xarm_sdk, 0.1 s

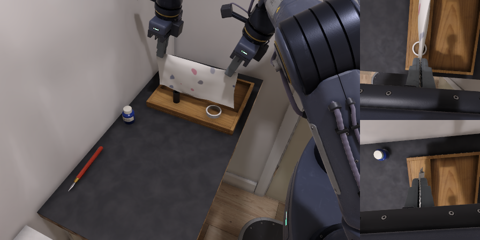R 616 -228 198, 17 -1 -99, -6 -100 0, 2. L 406 -213 200, 34 -2 -94, -6 -100 0, 2. Base. Camera 313 424 667, 24 -65 -73, -93 -36 1
right.set_servo_cartesian([616.4, -227.8, 197.8, -179.9, -9.8, -3.7])
right.set_gripper_position(17)
left.set_servo_cartesian([406.1, -212.7, 200.4, -179.8, -20.0, -3.8])
left.set_gripper_position(16)
base.move(0.0, 0.0, 0.0)

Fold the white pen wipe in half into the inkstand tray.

right.set_servo_cartesian([615.1, -254.1, 176.9, -180.0, -9.8, -3.7])
right.set_gripper_position(0)
left.set_servo_cartesian([405.0, -238.5, 178.6, -179.9, -20.2, -3.8])
left.set_gripper_position(0)
